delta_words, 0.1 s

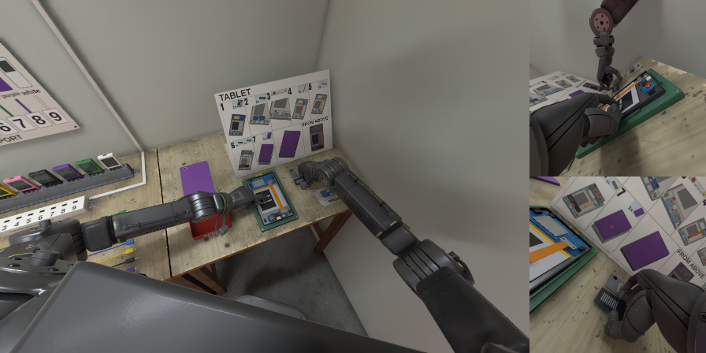R 143 632 435, -1 100 3, -32 -3 95, 12, tips 14 22 91, 15 56 92, 5 38 53, -9 36 47, -19 35 43. L -40 639 334, 30 93 20, -78 36 -52, 0, tips 27 -66 79, 24 -92 102, 5 -34 53, -8 -31 49, -19 -31 46. Base. Head 13 54. Camera 642, 0 81 58, 100 0 0

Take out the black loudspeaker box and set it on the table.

R right 1 down 12 away 2 tipaway 0 close 12t501508497i501493497m500500501r500500500l500500500 L left 2 down 8 near 1 tipnear 1 tipleft 2t500500500i497519504m500500500r500500501l500500500 B500500500
